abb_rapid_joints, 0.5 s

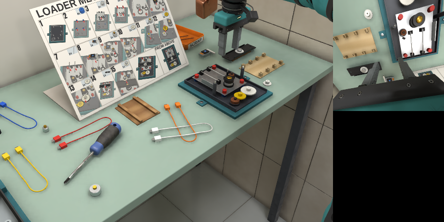R joints -26 3 100 0 77 -25, 620 279 928, -1 1 -100, -78 63 1, 52. Base. Camera -414 302 1460, 79 13 -61, 16 -99 0
MoveAbsJ [-26.4,3.2,99.6,0.4,77.2,-24.9], vmax, fine, tool0;
g_MoveTo 52.4;
Set_base [0.0,0.0,0.0];

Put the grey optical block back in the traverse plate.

MoveAbsJ [-28.0,13.3,89.3,0.1,77.2,-23.2], vmax, fine, tool0;
Set_base [0.0,-0.1,0.0];
